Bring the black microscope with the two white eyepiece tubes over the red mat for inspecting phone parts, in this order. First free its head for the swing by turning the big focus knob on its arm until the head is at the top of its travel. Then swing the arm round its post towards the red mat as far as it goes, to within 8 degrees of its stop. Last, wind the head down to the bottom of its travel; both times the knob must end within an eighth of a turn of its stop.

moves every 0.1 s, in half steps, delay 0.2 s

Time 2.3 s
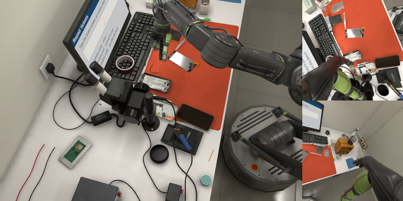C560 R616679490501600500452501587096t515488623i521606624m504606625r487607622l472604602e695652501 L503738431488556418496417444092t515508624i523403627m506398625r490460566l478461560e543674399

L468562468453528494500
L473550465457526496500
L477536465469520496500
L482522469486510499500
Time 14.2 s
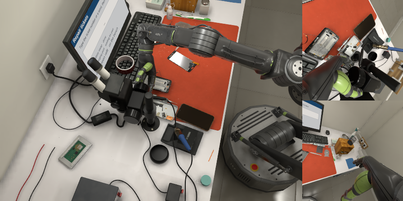C560 R616679490501600499452501587096t515488623i521606624m504606625r487607622l472604602e695652501 L484755411463516408464407499076t515499625i524408626m506408625r490459566l478461560e538690414

L499496497499492502500
L499496497501494503500t500498500i500501500m500501500
Lt501493500i499502500m500503499r500500499l501499498
L501494498501500503500t501481498i499508500m500509498r500500497
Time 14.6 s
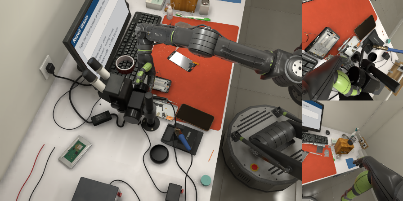C560 R616679490501600499452501587096t515488623i521606624m504606625r487607622l472604602e695652501 L483755411467516407464407497063t515491625i524414626m506413626r490459566l478461560e538691414

L503496499502498512500t502471496i499514499m500515497l501499497
L501496498510496545500i499514499r500500497
L501498498521492582500t502472494i498519498m499519497r500500497l501500498
L501498498528490597500t501474495i498517498m499518497l500500498
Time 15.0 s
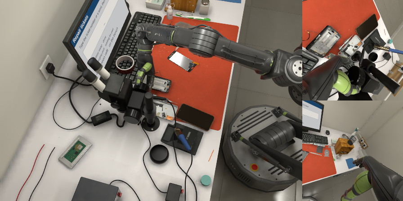C560 R616679490501600499452501587096t515488623i521606624m504606625r487607622l472604602e695652501 L483755411466514407478403494059t516487625i525414626m507413625r490459563l479460557e539688412

L501498498532488599500t500477496i498516499m499517498r500500497l500500498
L498496499532490597500t500479497i498515499m500515498l500500498
L498496499534490593500t500481497i498513499m500513498r500499497l500499498
L499496497536492594500t500482498i498511499m500512499l500499498e498504488
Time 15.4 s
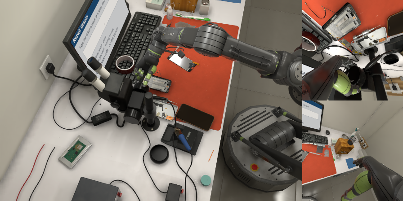C560 R616679490501600499452501587096t515488623i521606624m504606625r487607622l472604602e695652501 L483755411466509407548416474059t516488625i525415626m506415625r490460560l479460554e541678405

L501494498538494595500t500484498i498510499m500510499r500499498l500499498
L501494498539496595500t499484498i498509499r500499498l500499498
L501494498539498591500t499485498m499509499
L503494499524500559500i499507500r500499499
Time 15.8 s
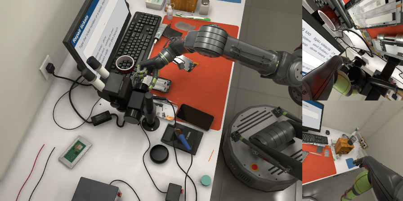C560 R616679490501600499452501587096t515488623i521606624m504606625r487607622l472604602e695652501 L483755411464511407589475462059t516490624i524416625m507415625r490458557l478459552e541680406

L501494498508502523500m499507500r500499499
L501494498501500507500t500485499
hold
Lt500484499
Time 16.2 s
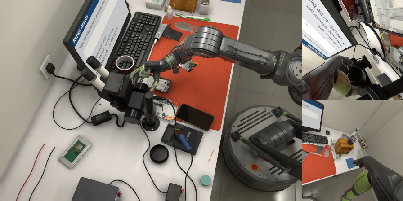C560 R616679490501600499452501587096t515488623i521606624m504606625r487607622l472604602e695652501 L483755411461511409592503461060t515491624i524417626m506416625r490457556l478458551e539684408

L503494499
L507496499500496500500
L514496497500494500500
L519496497
L524498494500502500500t500485498i498510499m500511498
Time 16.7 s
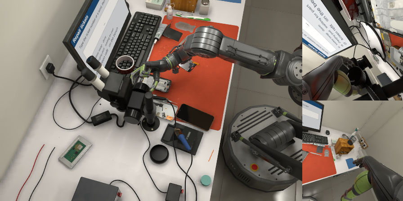C560 R616679490501600499452501587096t515488623i521606624m504606625r487607622l472604602e695652501 L483755411462511408592504462059t516490624i525415626m506415626r490457556l478458551e539684409

L526498495500506500500t500486498i498513499m500514497
L526496495500510500500i498515499m500516497
L526496495498514499500
L528498494498518499500m500515498
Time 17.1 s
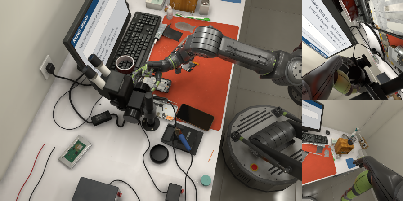C560 R616679490501600499452501587096t515488623i521606624m504606625r487607622l472604602e695652501 L486755412458511410591504458059t515486624i525412625m506412625r490457556l478458551e540683407

L532498491500522500500t500488499i498514499
L534498490500526500500
L537498489498528499500
L537498487498530499500
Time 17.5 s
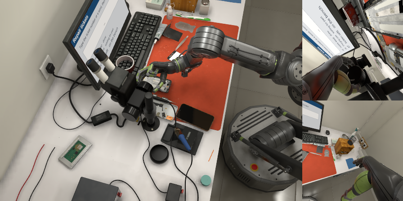C560 R616679490501600499452501587096t515488623i521606624m504606625r487607622l472604602e695652501 L490755412443511418582504444059t516486624i525413625m506412625r490457556l478458551e541680404

L535498484498530499500e506486491
L533498483498526499500e505488493
L528498483498522499500e504492495
L522498483500516500500e503496499
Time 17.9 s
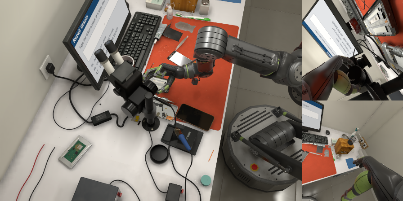C560 R616679490501600499452501587096t515488623i521606624m504606625r487607622l472604602e695652501 L496755412426511434567504426059t516486625i525413625m506412625r490457556l478458551e542676402

L516498487500510500500e502498501
L511500487498506499500e501500498
hold
hold
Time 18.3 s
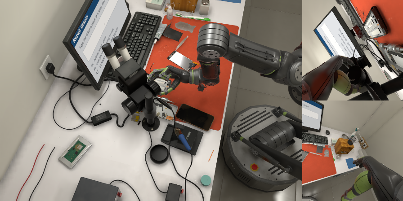C560 R616679490501600499452501587096t515488623i521606624m504606625r487607622l472604602e695652501 L499755411418511443557504418059t516486625i524413625m506413625r490457556l478458551e542675402

hold
hold
L509498488
L512498486500502500500
L513500484498506499500
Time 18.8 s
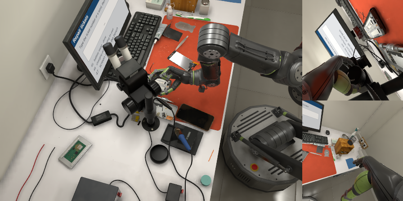C560 R616679490501600499452501587096t515488623i521606624m504606625r487607622l472604602e695652501 L499755411418512444556504418059t516486625i524413625m506413625r490457556l478458551e542675401

L516500483498508499500
L519498480498512499500e500502485
L520500478498516499500e498504473
L520500476497520501500t498488498m501514498e496504477
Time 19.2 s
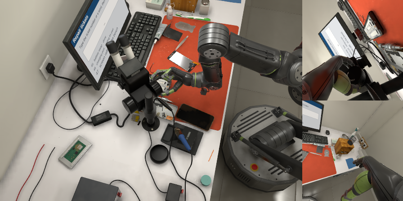C560 R616679490501600499452501587096t515488623i521606624m504606625r487607622l472604602e695652501 L501755410413512452549504413059t516486625i524413625m506412625r490457556l478458551e543675400

L524500473497524501500e497502480
L524500471498526499500e499502476
L523500468498526499500e500502472
L522500468498528499500e500502472
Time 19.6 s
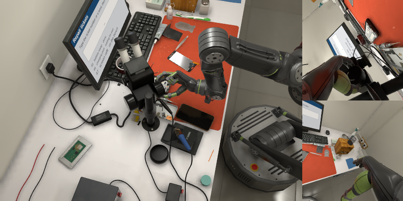C560 R616679490501600499452501587096t515488623i521606624m504606625r487607622l472604602e695652501 L505755408406511469532504405059t516486624i525413625m507412625r490457556l478458551e542675395

L520500467498528499500e500504472
L518500466498526499500e500504472
L515500467497522501500e501504475
L511500472497518501500e502504479
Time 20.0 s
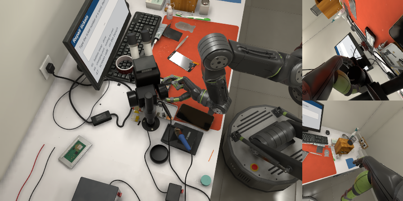C560 R616679490501600499452501587096t515488623i521606624m504606625r487607622l472604602e695652501 L509755404401511491510505401059t515486624i525413625m507412625r490457556l478458551e542675390

L508500475498514499500e500502483
L506500479498510499500e500500483
Lt501489499e502500484
L501500492497500501500
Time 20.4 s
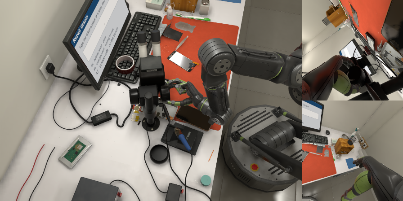C560 R616679490501600499451501587096t515488623i521606624m504606625r487607622l472604602e695652501 L511755402401511504496505400059t515486624i525413625m507412625r490457556l478458551e543676386

L501500498e505496487
L500500504498498499500e505494487
L501498509498496499500
L500498506t502485499i498511500
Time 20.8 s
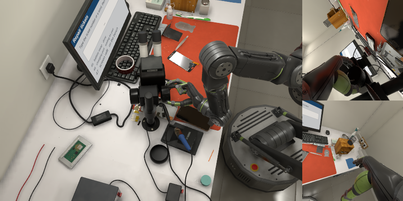C560 R616679490501600499451501587096t515488623i521606624m504606625r487607622l472604602e695652501 L511755402401511504496504400059t515488624i524415625m507414625r490457556l478458551e544675383

Li498509500m500510499
hold
L499498504
hold
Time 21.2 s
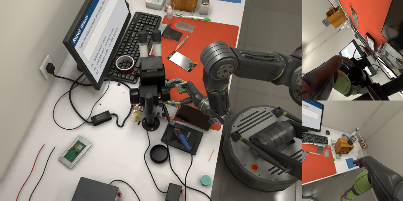C560 R616679490501600500452501587096t515488623i521606624m504606625r487607622l472604602e695652501 L511755403401511503497503400059t515491625i524417625m506416625r490457556l478458551e544675383

L499500502
R501494503 Li498506500m500507499
R501484503e498486499 Le493504491
R500474500e498474499 L499500502e489504485
R500470500e498468499 Lt502481498i499507499e487504480
R502468501e500466500 Le489504478
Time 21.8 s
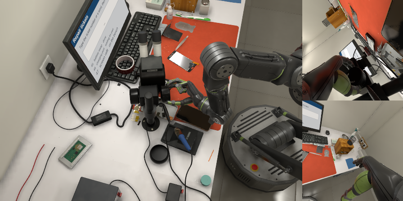C560 R616677490501600500452501587096t515488623i521606624m504606625r487607622l472604602e695649501 L511755403401511503498503400059t515491625i523417626m506416625r490457556l478458551e543675382

R503466503e500466500 Le489504478
R501468503e498468499 Le490504481
R501474503e498474499 Lt501483499m501508499e493502484
R501482503e498482499
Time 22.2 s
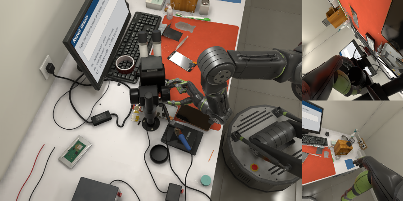C560 R616669490501600500452501587096t515488623i521606624m504606625r487607622l472604602e695642501 L511755403401511503498503400059t515490625i523417625m506416625r490457556l478458551e541675377

hold
hold
hold
Lt502480498i499507500
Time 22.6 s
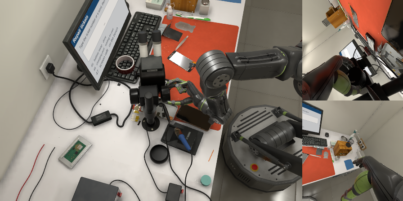C560 R616667490501600500452501587096t515488623i521606624m504606625r487607622l472604602e695639501 L511755403401511503498504400059t515491625i523417625m506417625r490457556l478458551e540675376

hold
R502498501 L499498502496500500500
L500498500462502502500t502482498
L500496500421504503500
L499496502402506504500e518420602
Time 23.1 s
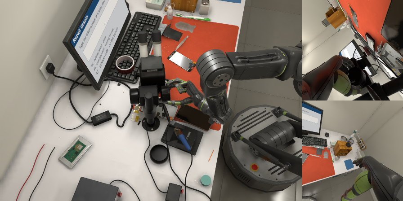C560 R616667490501600500452501587096t515488623i521606624m504606625r487607622l472604602e695639501 L511755403401511502497493400059t516490625i523416625m506416625r490457556l478458551e540673378

L497498501397506504500t499484498
L497498501398506502500e535434591
L497498501400506501500e540440561
L497496501406508499500e538452552
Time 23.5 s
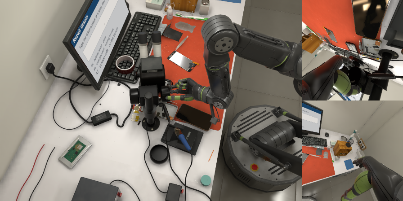C560 R616667490501600499452501587096t515488623i521606624m504606625r487607622l472604602e695639501 L511755403400509500493427432059t517490624i523416625m506416625r490457556l478458551e545657399

L496496500411510497500t498485499i499507500m501507499e532468560
L496496500413510496500e525480551
L497494501416508495500t498486499e514490529
L497494503419506493500t498485499e503502520
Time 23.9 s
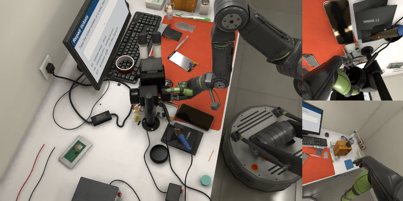C560 R616667490501600500452501587096t515488623i521606624m504606625r487607622l472604602e695639501 L511755402401512501488401493059t516490624i523416625m506416625r490457556l478458551e552650410

L497496503419504493500e491518527
L499498504438502494500t499484499i499509500m500509498e490522524
hold
L499498502492500499500
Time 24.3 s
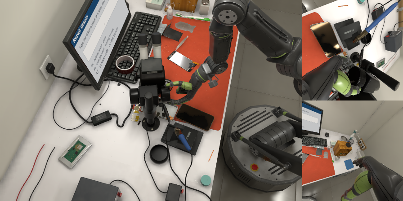C560 R616667490501600500452501587096t515488623i521606624m504606625r487607622l472604602e695639501 L511755402401516497484412546059t515490624i524415625m507416626r490457556l478458551e551652415

Lt499482498
hold
L497498501500502500500
L500496500t499492500i500504500m500504500
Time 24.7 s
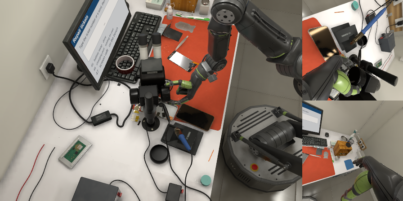C560 R616667490501600499452501587096t515488623i521606624m504606625r487607622l472604602e695639501 L511755402401517496483414548059t515490624i524416626m506416625r490457556l478458551e551652416

L501494496500498500500t500501500i500499500m500499500e497498481
L504492495502498501500t500503500i500498500m500498500e493498469
L504494495504500501500t501505500i500496500m500496500e492500467
L506496496529496509500t501509500i500492500m500493500r500501502l500501502e484504431
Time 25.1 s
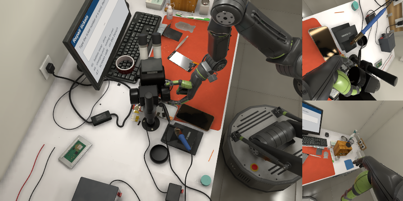C560 R616667490501600499452501587096t515488623i521606624m504606625r487607622l472604602e695639501 L511754402402517496483414548062t515491624i524414626m506413626r490457556l478458551e551652412

L508500497565490520500t500507500i500494500m500493500r500501504l500501503
L510504497592486524500i500497500m500496500r500503505l501502506
L509504499601484523500r500501506
L507502503600488518500m500501500l500500503e503540385
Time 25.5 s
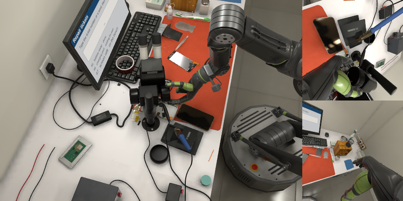C560 R616667490501600499451501587096t515488623i521606624m504606625r487607622l472604602e695639501 L512754402400507493493400506077t515499625i524407626m506406626r490459559l478460554e547655388

L505500504601494512500r500500504l500500502e513528413
L505498504600498508500l500500502
L503498503601500506500r500500502
L502500501602500504500e497552458
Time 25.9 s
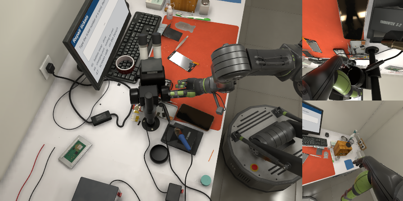C560 R616667490501600499452501587096t515488623i521606624m504606625r487607622l472604602e695640501 L512755402401504489504424435077t515499624i524407626m506407626r490460565l478460558e549663366

L502502501602500504500
L502500501604502505500r500500501
L500498500603502507500
L500498500575502506500
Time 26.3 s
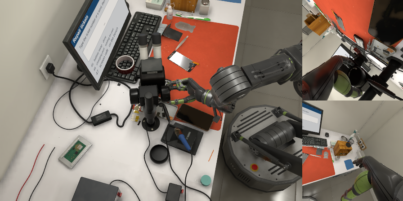C560 R616667490501600499451501587096t515488623i521606624m504606625r487607622l472604602e695640501 L512755403401509493507492401077t515499624i524407626m506407626r490460566l478460559e547676358

L502498501533502503500
hold
hold
L500498500499500502500t500499500m500501500
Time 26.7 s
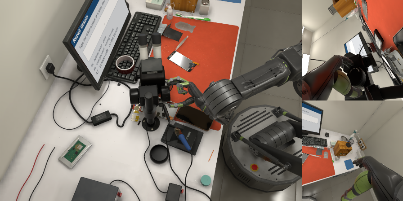C560 R616667490501600500452501587096t515488623i521606624m504606625r487607622l472604602e695640501 L512755403400509497505526404077t515499624i524407626m506407626r490460566l478460559e546685357

L499496502499502502500t500488500i500511500m500511500
L497496503500506500500
L499496504t500494500i500504500m500501500
L501498503497502501500t500494500i499500500m500502499r500500499
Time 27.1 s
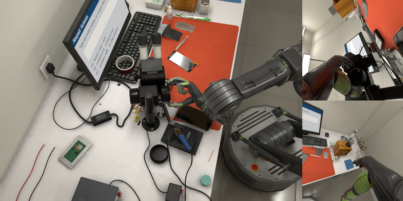C560 R616667490501600500452501587096t515488623i521606624m504606625r487607622l472604602e695640501 L512755403400508499503526404061t515491625i524415626m506415626r490460566l478460559e546685358

Lt501482498i499506499m500508498r500500497l501500498
L500498500489500500500t502470495i499513499m500515497
L499496502458498498500t502470495r500500497l501499497
L499496502421496499500i499515499m500516498r500500497
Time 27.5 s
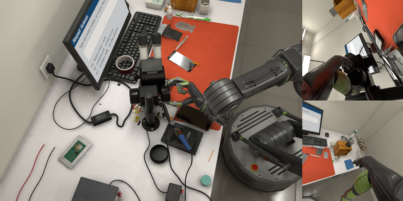C560 R616667490501600500451501587096t515488623i521606624m504606625r487607622l472604602e695640501 L511755403400508499503522403058t515489624i523416625m506416625r490460564l479460558e546684358

L499496502404498498500t501476496i500513499m500514498l500500498
L498496499402498498500t500480497i500511499m500511498r500500497l500500498e517426528
L499498497401498499500t499483498i500508500m500509499r500500497l500500498
L499498497402498498500t498487499i499507500m500508499l500499498
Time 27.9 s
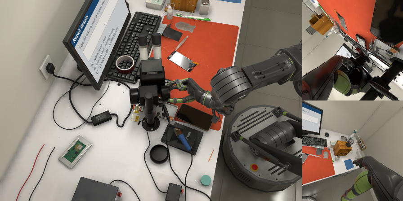C560 R616667490501600500452501587096t515488623i521606624m504606625r487607622l472604602e695639501 L512754403400507493503459409057t516488625i524416625m506417625r490460561l479460555e549668361

L497496497402498498500t498489499i500506500m500507499r500499497l500499498e494460558
L497496497402500498500t499491499i500506500m500507499l500499498
L498496495401500495500l500499498
L498494495401500495500t501491499r499499499e475494600
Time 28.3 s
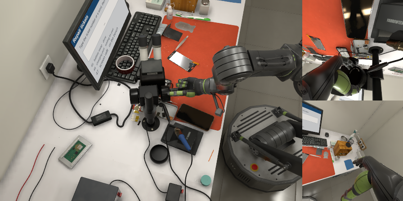C560 R616667490501600500452501587096t515488623i521606624m504606625r487607622l472604602e695640501 L512755403400503491501409459058t514488624i524415625m506416625r491459558l478459552e548661373

L500494496401498495500t502490499i500507500m501508499
L500494496399498494500t503489499i500508500m501509499r499499499
L500496496402498493500r500499499e479538601
L501496496402498493500t504488499e475562574
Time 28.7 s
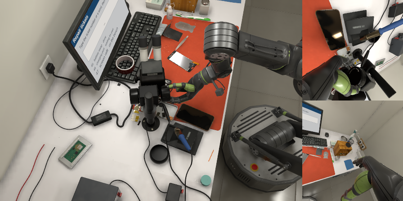C560 R616667490501600499452501587096t515488623i521606624m504606625r487607622l472604602e695639501 L512755403400502491495405531058t513488624i524416625m506416625r490458557l478458551e543662396

L502494494402498493500r500499499e478572567
L502494494405498495500
L501496496441498498500
L501496498478498500500t503488499i499503499m500505499
